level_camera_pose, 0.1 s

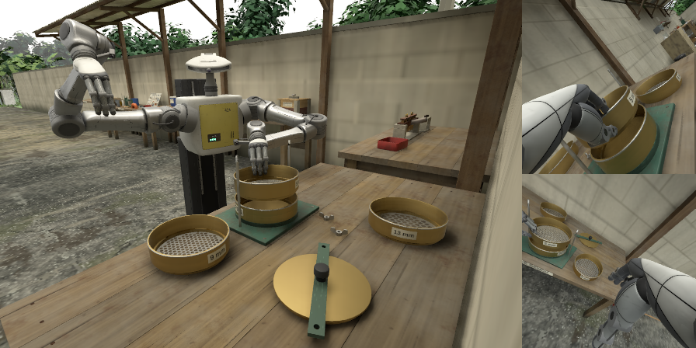R -462 73 836, 0 100 0, 62 0 -78, 104, tips 9 -10 133, 25 112 135, 7 113 135, -11 113 131. L -19 306 919, 8 82 -56, -5 57 82, 0, tips 17 -43 133, 24 -63 134, 6 -56 135, -12 -58 131. Base. Camera 424, -1 32 95, 100 2 0
R385518459500600500562500422104t500500500i500500500m500500500r500500500 L495577480508582444495557582000t500500500i500500500m500500500r500500500 B500500500

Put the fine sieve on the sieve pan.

R385518459500600500562500421104 L495581480508582443495558582000t500475489i499511496m499512492r501505498
